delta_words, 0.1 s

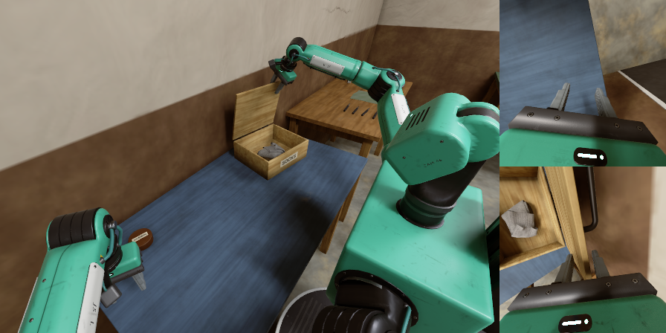R 113 361 1090, -34 86 38, -57 -52 64, 36. L -276 521 237, 1 100 1, -89 2 -45, 50. Base. Camera 1473, -1 61 80, 100 1 0

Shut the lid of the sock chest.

R right 30 down 14 near 33 tipaway 3 tipleft 2 close 5 L right 0 B500500500
